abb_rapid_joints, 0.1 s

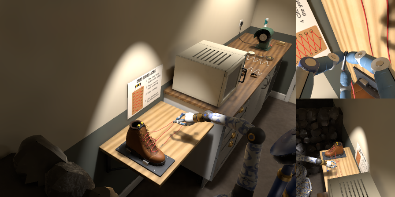R joints 90 17 65 101 19 20 -173, 592 -265 926, 82 -11 -56, -27 78 -56, 19, tips 0 -11 147, 8 5 146, -28 16 147. Torso joints 254. Base. Camera 121 1125 2038, 38 -75 -54, -87 -48 5
MoveAbsJ [90.1,16.6,64.7,101.3,18.8,20.1,-173.0], vmax, fine, tool0;
g_MoveTo 18.7;
Set_thumb [0.0,-10.8,147.5];
Set_index [7.6,5.2,146.2];
Set_middle [-27.6,16.3,146.6];
Set_torso [254.3];
Set_base [0.0,0.0,0.0];

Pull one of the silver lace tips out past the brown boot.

MoveAbsJ [93.0,20.3,66.1,100.5,16.8,20.5,-173.9], vmax, fine, tool0;
g_MoveTo 4.2;
Set_thumb [0.0,-8.0,146.1];
Set_index [4.4,0.9,144.0];
Set_middle [-27.5,16.3,146.6];
